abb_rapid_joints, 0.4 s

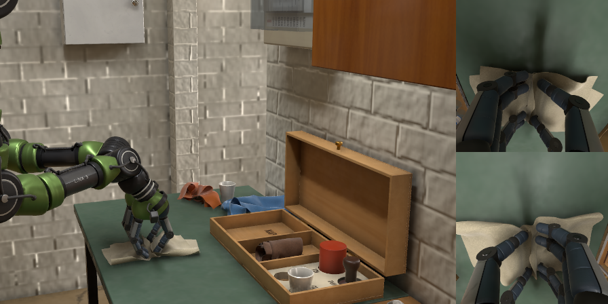R joints -33 -8 101 -23 -62 -139, 425 -38 16, -2 2 -100, -100 3 2, 11, tips 0 -14 144, 12 15 146, -12 12 146. L joints -30 -9 102 -19 -59 -147, 428 54 17, -2 -2 -100, 100 -3 -2, 12, tips 0 17 144, 12 -14 145, -12 -12 146. Torso joints 692. Base. Camera 109 -1396 586, 35 91 -23, 93 -36 0
T_ROB_R: MoveAbsJ [-33.2,-7.6,101.3,-23.5,-61.9,-139.4], vmax, fine, tool0;
T_ROB_R: g_MoveTo 10.8;
T_ROB_R: Set_thumb [0.0,-14.5,144.0];
T_ROB_R: Set_index [11.5,14.9,145.7];
T_ROB_R: Set_middle [-11.5,11.9,145.6];
T_ROB_L: MoveAbsJ [-29.8,-8.8,102.5,-19.1,-59.5,-147.1], vmax, fine, tool0;
T_ROB_L: g_MoveTo 12.4;
T_ROB_L: Set_thumb [0.0,16.8,143.8];
T_ROB_L: Set_index [11.5,-13.9,145.4];
T_ROB_L: Set_middle [-11.5,-11.6,145.7];
Set_torso [691.9];
Set_base [0.0,0.0,0.0];

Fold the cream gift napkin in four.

T_ROB_R: MoveAbsJ [-33.7,-8.4,101.9,-23.7,-62.1,-138.9], vmax, fine, tool0;
T_ROB_R: g_MoveTo 60.8;
T_ROB_R: Set_thumb [0.0,-40.6,144.9];
T_ROB_R: Set_index [11.5,36.7,146.2];
T_ROB_R: Set_middle [-11.5,38.5,145.4];
T_ROB_L: MoveAbsJ [-30.3,-9.6,103.1,-19.4,-59.6,-146.4], vmax, fine, tool0;
T_ROB_L: g_MoveTo 52.4;
T_ROB_L: Set_thumb [0.0,38.4,144.7];
T_ROB_L: Set_index [11.5,-29.6,146.7];
T_ROB_L: Set_middle [-11.5,-29.9,146.4];
Set_base [0.0,-0.1,0.0];
